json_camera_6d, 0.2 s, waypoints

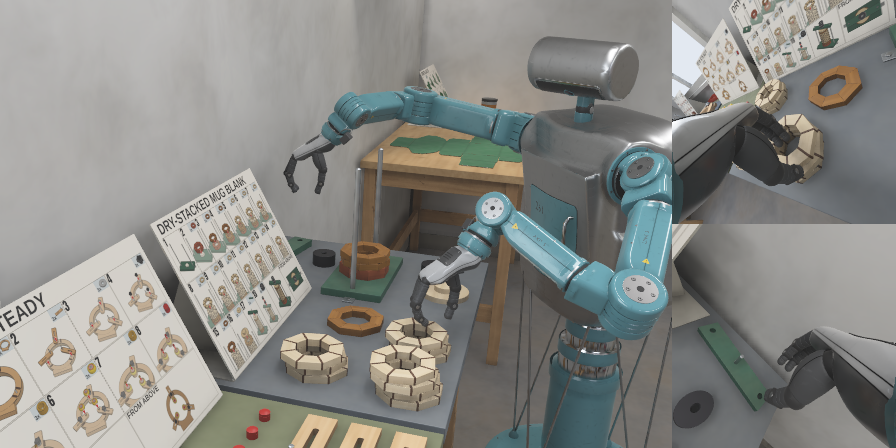R -73 -90 1791, -4 95 31, -98 -9 16, 41, tips 15 19 125, 21 75 125, 4 75 125. L 188 171 1369, -4 95 32, 91 -10 40, 42, tips 15 -18 125, 21 -75 125, 4 -75 125. Base. Camera 652, 4 -95 -31
{"right": {"position": [-0.073, -0.090, 1.791], "rotation": [-0.181, 0.299, -0.937, -0.983, -0.091, 0.161], "gripper": 0.041, "thumb": [0.015, 0.019, 0.125], "index": [0.021, 0.075, 0.125], "middle": [0.004, 0.075, 0.125]}, "left": {"position": [0.188, 0.171, 1.369], "rotation": [-0.408, -0.306, 0.860, 0.912, -0.096, 0.399], "gripper": 0.042, "thumb": [0.015, -0.018, 0.125], "index": [0.021, -0.075, 0.125], "middle": [0.004, -0.075, 0.125]}, "base": [0.000, 0.000, 0.000]}

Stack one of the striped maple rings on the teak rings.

{"right": {"position": [-0.073, -0.090, 1.791], "rotation": [-0.182, 0.299, -0.937, -0.983, -0.091, 0.161], "gripper": 0.041, "thumb": [0.015, 0.019, 0.125], "index": [0.021, 0.075, 0.125], "middle": [0.004, 0.075, 0.125]}, "left": {"position": [0.189, 0.186, 1.372], "rotation": [-0.408, -0.306, 0.860, 0.912, -0.096, 0.399], "gripper": 0.022, "thumb": [0.015, -0.031, 0.125], "index": [0.021, -0.064, 0.125], "middle": [0.004, -0.064, 0.125]}, "base": [0.000, 0.000, 0.000]}
